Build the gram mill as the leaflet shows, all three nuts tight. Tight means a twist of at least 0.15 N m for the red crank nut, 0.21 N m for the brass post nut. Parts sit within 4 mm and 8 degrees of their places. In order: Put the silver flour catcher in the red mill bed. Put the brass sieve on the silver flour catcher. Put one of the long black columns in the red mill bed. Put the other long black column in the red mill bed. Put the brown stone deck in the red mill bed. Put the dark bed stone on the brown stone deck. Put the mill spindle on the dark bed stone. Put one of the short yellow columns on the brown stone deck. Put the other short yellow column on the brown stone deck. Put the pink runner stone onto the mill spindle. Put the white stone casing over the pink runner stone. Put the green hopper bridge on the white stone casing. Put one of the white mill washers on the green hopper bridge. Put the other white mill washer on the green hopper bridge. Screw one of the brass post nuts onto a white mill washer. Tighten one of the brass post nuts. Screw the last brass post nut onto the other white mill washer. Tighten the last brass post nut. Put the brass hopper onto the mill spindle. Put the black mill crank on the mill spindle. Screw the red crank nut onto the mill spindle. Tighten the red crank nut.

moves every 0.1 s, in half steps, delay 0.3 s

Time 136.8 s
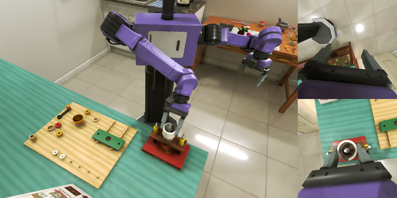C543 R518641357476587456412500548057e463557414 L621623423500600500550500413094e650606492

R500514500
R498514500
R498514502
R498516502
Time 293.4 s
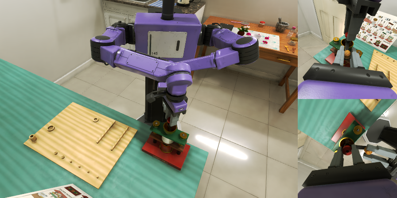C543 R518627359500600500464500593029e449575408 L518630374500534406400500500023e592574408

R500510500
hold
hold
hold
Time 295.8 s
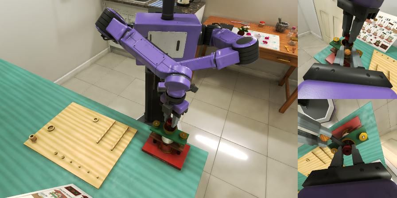C543 R518629359500600500554500416028e460552416 L518629374500534406400500500023e592574408

R500498500500374500500
R500498500500352500500
R500498498500344500500e468544479
R500500500500342500500
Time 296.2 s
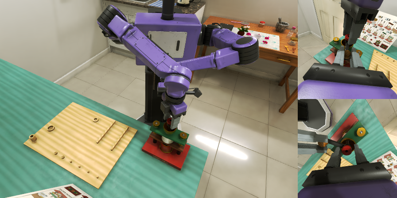C543 R518630359500600500557500418042e459554415 L518629374500534406400500500023e592574408

R500500500500340500500
R500500500500340500500e476546483
R500500500500340500500
R500500500500340500500e482550482
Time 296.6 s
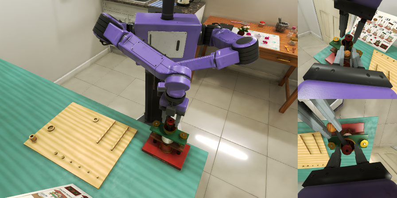C543 R518630359500600500598500482042e455560412 L518629374500534406400500500023e592574408

R500500498500340500500
R500500500500340500500e486550486
R500500500500340500500
R500500500500340500500e492550488
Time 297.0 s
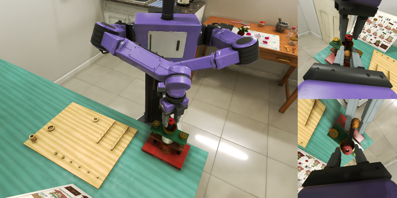C543 R518630359500600500580500560042e452567409 L518629374500534406400500500023e592574408

R500500500500340500500
R500500500500340500500e496550490
R500500500500342500500
R500500500500342500500e496552494
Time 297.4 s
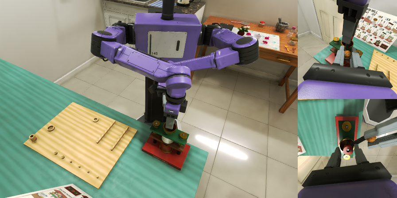C543 R518629359500600500511500599042e450574408 L518630374500534406400500500023e592574408

R500500500498340500500
R500502500500340500500
R498502500500340500500e504548496
R500500500500340500500
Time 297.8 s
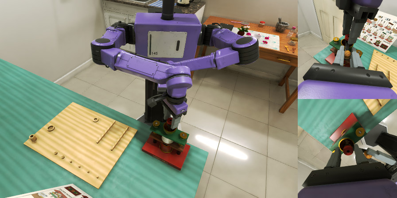C543 R518629359500600501435499576042e450581407 L518629374500534406400500500023e592574408

R500500500500340500500
R500500500500340498500e506546500
R500500500500340500500
R500500502500340500500e510550502
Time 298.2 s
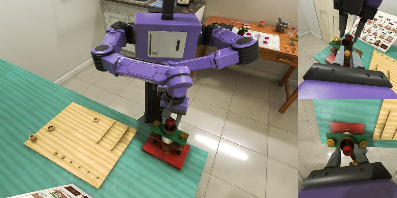C543 R518630359500600500400500505042e450587406 L518630374500534406400500500023e592575408

R500500500500340500500
R500500500500348500500e514548504
R500500500500386500500
R500500500500430500500
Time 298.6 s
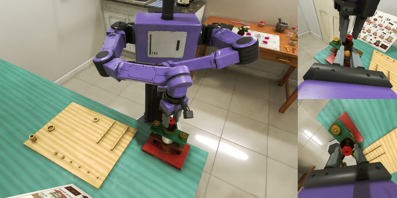C543 R518630359500600500428500430042e452594406 L518630374500534406400500500023e592574408

hold
hold
hold
hold
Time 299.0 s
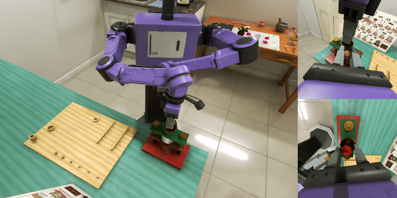C543 R518629359500600500478500402042e453598406 L518630374500534406400500500023e592574408

R500500502
R500500504
hold
hold
R500500502
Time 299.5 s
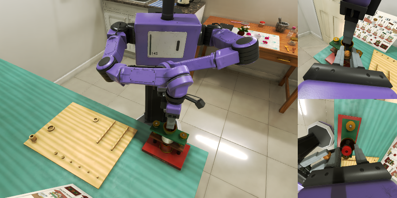C543 R518630359500600500481500402042e453598407 L518630374500534406400500500023e592574408

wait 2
R500500500500546500460
R500500500500590500460e492478498
R500500500500632500469
R500500502500650500500
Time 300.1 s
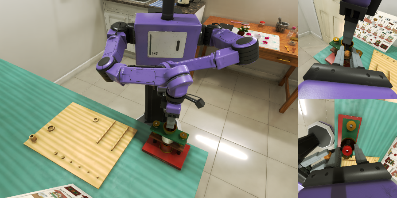C543 R518630359500600500479500402031e453598406 L518630374500534406400500500023e592575408

R500500500500656500500e488456498
R498500500500660500500
R498500500500660500500e490456500
R498500500500660502500
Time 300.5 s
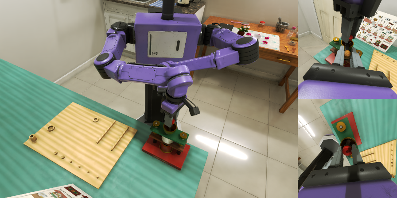C543 R518630359500600500421500439029e451592406 L518630374500534406400500500023e592574408

R498500500500660502500e496456502
R498500500500660502500
R498500500500660502500e500458504
R498500500500660502500
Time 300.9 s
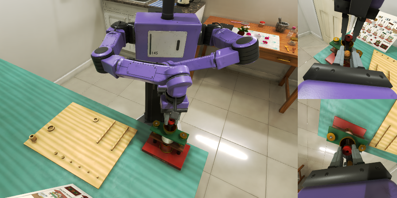C543 R518630359501600500401501515029e449585406 L518630374500534406400500500023e591574408

R498500500502660502500e504456506
R498500500502660500500
R498500502502660500500e508456506
R500500502502662500500
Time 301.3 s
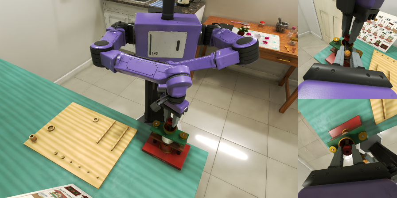C543 R518630359500600499443501582029e449579407 L518630374500534406400500500023e592574408

R500500502502662500500e510456510
R500500502502662500500
R500500502502660500500e514456512
R500500502502660500500
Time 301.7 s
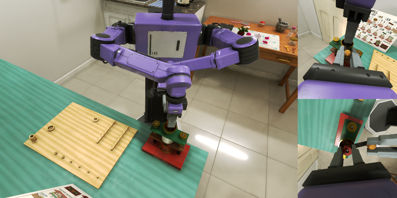C543 R518630359500600499512501599029e449573408 L518630374500534406400500500023e592574408

R500500500502660500500e518458514
R500500500500660500500
R498500500500660500500e520458516
R498500500500660500500
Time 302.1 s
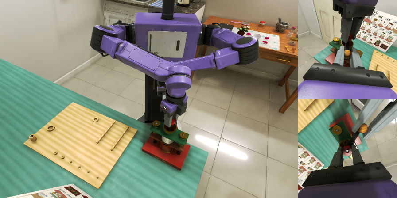C543 R518630359500600500586500551029e452565410 L518629374500534406400500500023e592574408

R498500500500660500500e524458519
R498500500500660502500
R498500500500660502500e534460521
R496500500500654502500
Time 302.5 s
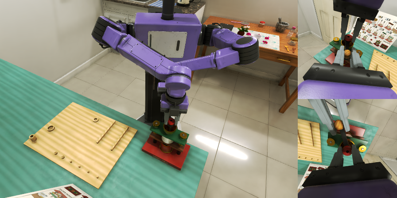C543 R518630359501600500596499472029e455558413 L518630374500534406400500500023e592574408

R496500500500616502500
R498500500500564502513
R498500502502486502500e496506496
R498500502502422502500
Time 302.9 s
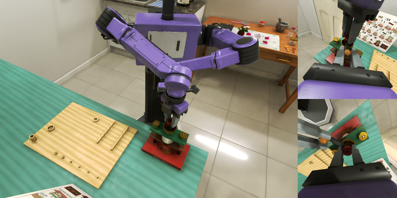C543 R518630359500600499549499413029e460552416 L518629374500534406400500500023e592574408

R500498500502374500500e470536479
R500500498500352500500
R500500498500344500500e468544479
R500500500500342500500
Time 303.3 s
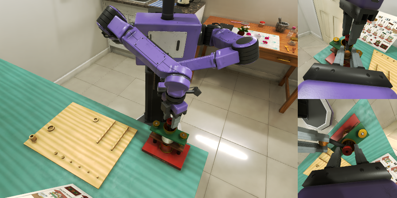C543 R518630360500600500564500423042e459554415 L518629374500534406400500500023e592574408

R500500500500340500500e472548481
R500500500500340500500
R500500500500340500500e478550482
R500500500500340500500
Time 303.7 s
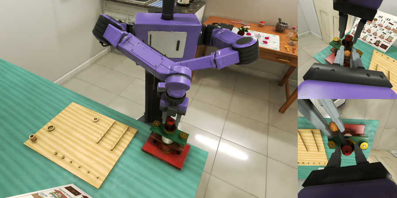C543 R518630359500600500600500493042e455560412 L518630374500534406400500500023e592574408

R500500500500340500500e484550484
R500500500500340500500
R500500500500340500500e488546488
R500500500500340500500e492548488
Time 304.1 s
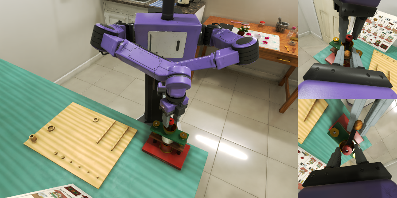C543 R518630359500600500580500560042e452565410 L518630374500534406400500500023e592574408

R500500500500340500500
R500500500500340500500e496550490
R500500500500340500500
R500500500500340500500e496552494
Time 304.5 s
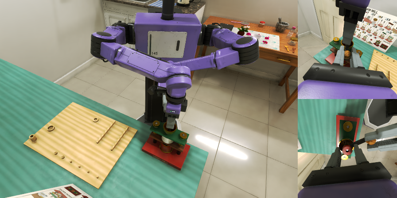C543 R518630359500600500500500600042e450574408 L518629374500534406400500500023e592574408

R498500500498340500500
R498500500500342500500
R498500500500342500500e504548496
R500500500500340500500
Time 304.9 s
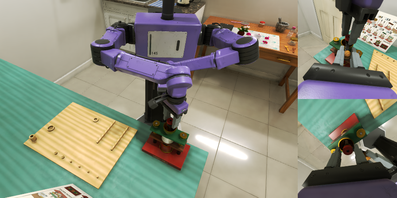C543 R518630359500600500427500569042e449581407 L518629374500534406400500500023e592574408

R500500502500340500500
R500500500500340500500e504548502
R500500500500340500500
R500500500500340500500e512550502
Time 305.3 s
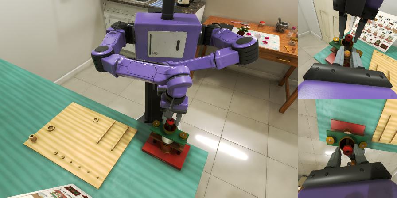C543 R518630359500600500400500494042e450587406 L518630374500534406400500500023e592574408

R500500500500340500500
R500502500500348500500e514548504
R500502500500386500500
R500502500500430500500
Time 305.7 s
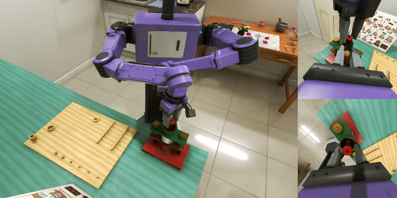C543 R518630359500600500436500423042e451594406 L518629374500534406400500500023e592574408

hold
hold
hold
hold
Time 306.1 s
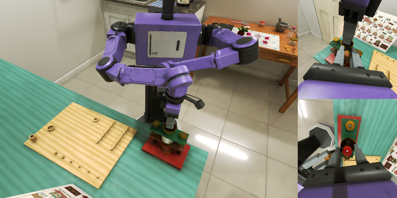C543 R518630359500600500480500402042e453598407 L518630374500534406400500500023e592574408

R500500500500546500460
R500500500500590500460e490474498
R500500500500632500469
R500500500500650500500e486458498
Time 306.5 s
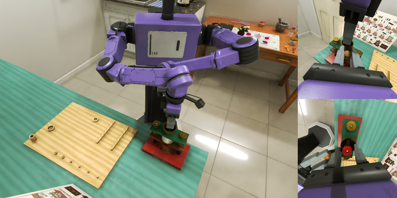C543 R518630359500600500481500402042e453598407 L518629374500534406400500500023e592574408

R498500500500658500500
R498500500500660500500e488458500
R498500500500660500500
R500500500500660500500e492456502
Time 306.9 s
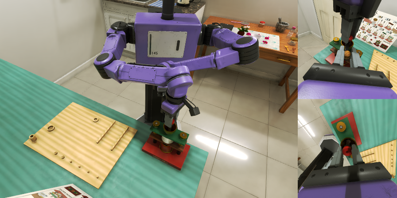C543 R518630359500600500421500439029e451592406 L518630374500534406400500500023e592574408

R500500500500660500500e494456502
R498500500500660502500
R498500500500660502500e498458504
R498500500502660502500
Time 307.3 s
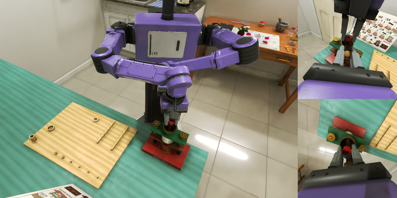C543 R518630359501600500401501515029e449586406 L518630374500534406400500500023e592575408

R498500500502660502500
R498500500502660502500e506452508
R498500502502660502500
R498498502502660500500e508456508
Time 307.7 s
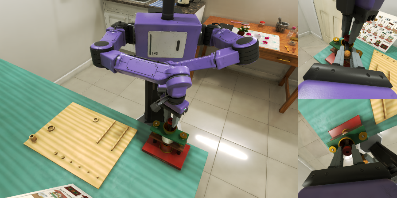C543 R518630359501600500444501583029e449579407 L518630374500534406400500500023e592574408

R498498502502662500500
R500500502502662500500e512458510
R500500502502662500500
R500500502502660500500e516458512
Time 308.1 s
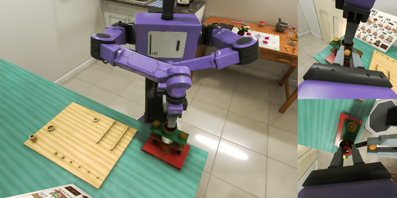C543 R518630359500600499521501598029e450572408 L518630374500534406400500500023e592575408

R500498502500660500500
R500500500500660500500e518456516
R498500500500660500500
R498500500500660500500e522458516
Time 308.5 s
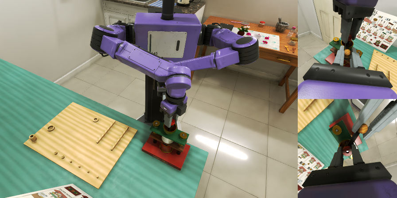C543 R518630359500600500586500551029e452565410 L518630374500534406400500500023e592574408

R498500500500660500500
R498500500500660500500
R498500500500660500500e532460521
R496500500500654502500
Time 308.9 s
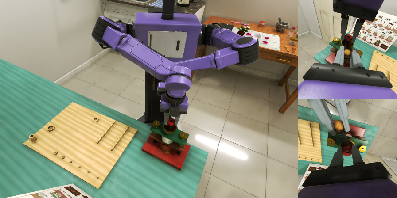C543 R518630359500600500596500472029e455558412 L518629374500534406400500500023e592574408

R496498500500616502500
R496498500502562502513
R498498500502486502500
R498498502502422502500e482524484
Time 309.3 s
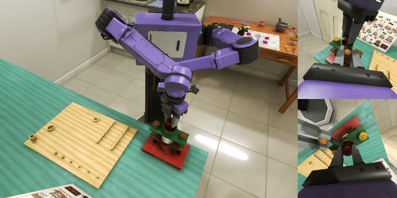C543 R518630359501600499549499413029e460552416 L518630374500534406400500500023e592575408

R500500500500376500500
R500502500500352500500
R500500498500344500500e468544479
R500500500500340500500
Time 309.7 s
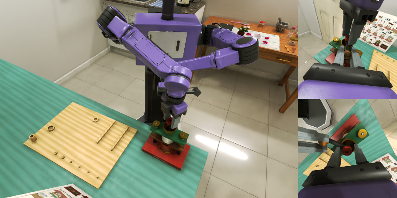C543 R518630359500600500564500423042e459554415 L518629374500534406400500500023e592574408

R500498500500340500500e472548481
R500500500500340500500
R500500500500340500500e478550482
R500500500500340500500
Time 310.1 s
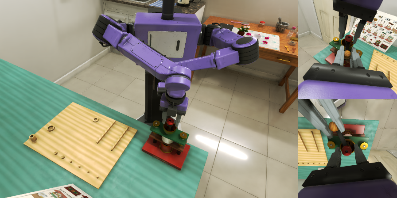C543 R518630359500600500598500483042e455559412 L518630374500534406400500500023e592574408

R500500500500340500500e482550486
R500500500500340500500
R500500500500342500500e490548488
R500500500500340500500
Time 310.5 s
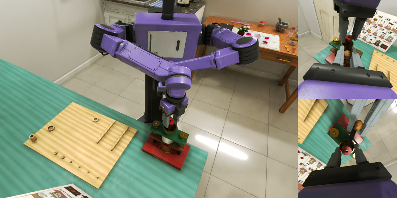C543 R518630359500600500573500568042e451567409 L518629374500534406400500500023e592574408

R500500500500340500500e492550490
R500500500498340500500
R500500500500340500500e496552492
R500502500500340500500
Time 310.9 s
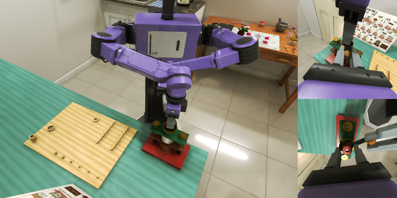C543 R518630359500600500511500599042e450572408 L518630374500534406400500500023e592574408

R500500500500340500500
R500502500500340500500e498546498
R500500500500340500500
R500500500500340500500e502552498
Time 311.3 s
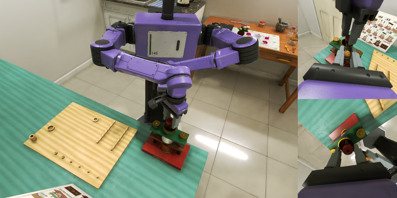C543 R518630359500600500427500569042e449581407 L518630374500534406400500500023e592574408

R498500500500340500500
R500500500500340500500e508552500
R498502500500340500500
R500500500500340500500
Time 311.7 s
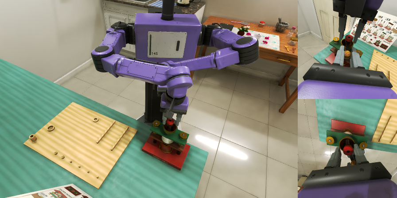C543 R518630359500600500400500494042e450588406 L518629374500534406400500500023e592574408

R500500500500340500500e512548504
R500500500500348500500
R500500500500386500500
hold
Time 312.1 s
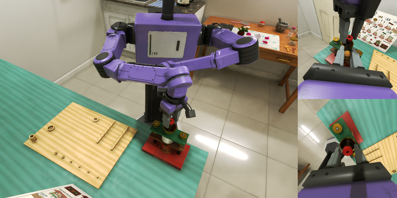C543 R518630359500600500436500423042e451594406 L518630374500534406400500500023e592574408

R500500500500468500500
hold
hold
hold
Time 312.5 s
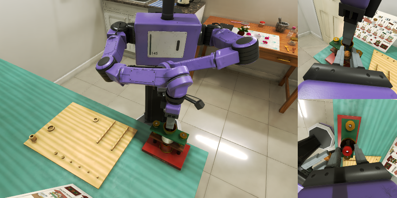C543 R518630359500600500480500402042e453598407 L518630374500534406400500500023e592574408

hold
R500500502500546500460
R500500502500592500460e492480498
R500500500500632500466
R500500500500650500500
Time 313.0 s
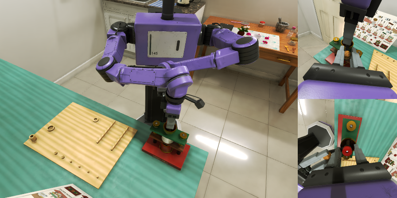C543 R518630359500600500481500402042e453598407 L518630374500534406400500500023e592574408

R500500500500658500500e484456500
R498500500500660500500
R498500500500660500500e490460500
R498500500500660500500
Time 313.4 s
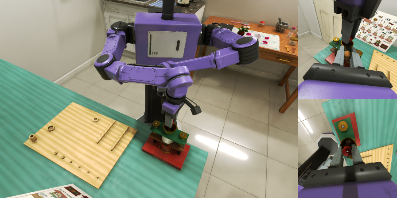C543 R518630359500600500428500431028e451592406 L518630374500534406400500500023e592574408

R498500500500660500500e494454502
R498500500502660502500
R498500500502660502500e500456504
R498500500502660502500
